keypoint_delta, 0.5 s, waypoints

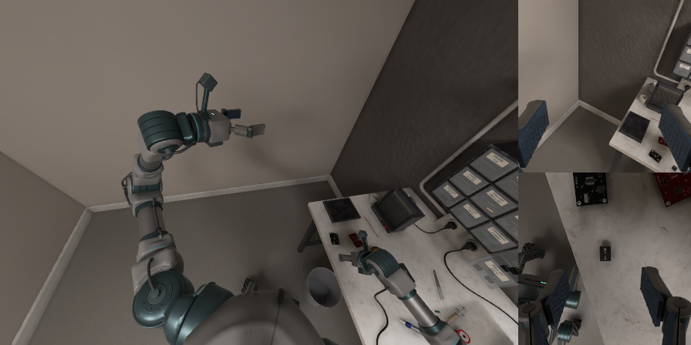R 393 811 202, 2 95 30, 99 1 -10, 66. L -22 262 405, 77 26 58, 61 -7 -79, 96. Base. Camera 906, 0 76 65, 100 0 0

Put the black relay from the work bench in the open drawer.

R500571526526507469470507474 B500500500
